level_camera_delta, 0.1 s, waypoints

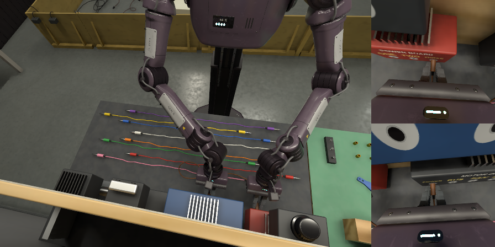R 30 825 98, -11 82 -56, -98 -1 18, 13. L 211 824 65, -10 82 -56, -98 0 18, 13. Base. Camera 1731, -7 89 45, 100 7 0

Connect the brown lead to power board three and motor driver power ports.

R500501500499500500514 L499500500499500500517 B500500500
